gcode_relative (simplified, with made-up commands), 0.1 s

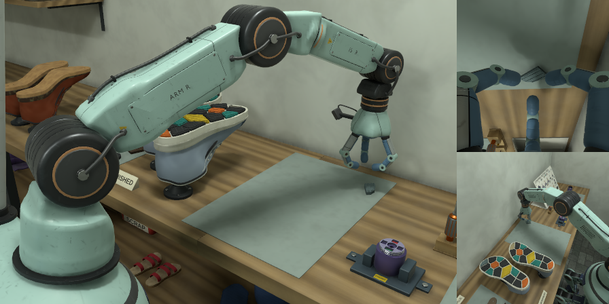R 621 -142 59, -1 1 -100, 90 -44 -1, 36, tips 0 -26 133, 23 13 133, -22 13 133. Base. Camera -301 -620 542, 63 66 -41, 72 -70 0

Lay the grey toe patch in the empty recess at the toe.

G91 G1 X2.2 Y-4.3 Z-12.2 A0.0 B0.0 C0.0 S36.2
